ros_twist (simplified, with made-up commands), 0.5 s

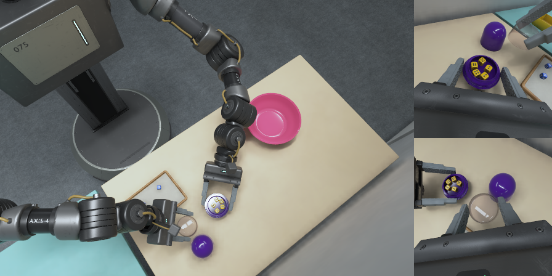R 695 -2 83, 43 44 -79, 72 -69 0, 58. L 695 111 37, 59 -68 -44, -76 -66 0, 73. Base. Camera 764 10 957, -26 21 -94, 62 79 1

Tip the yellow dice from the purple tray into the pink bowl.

right_twist: {linear: {x: -0.008, y: -0.104, z: -0.091}, angular: {x: 0.00, y: 0.00, z: 0.00}}
right_gripper: {position: 0.048}
left_twist: {linear: {x: -0.056, y: 0.158, z: 0.088}, angular: {x: 0.00, y: 0.01, z: 0.29}}
left_gripper: {position: 0.064}
cmd_vel: {linear: {x: 0.000, y: 0.000}, angular: {z: 0.000}}
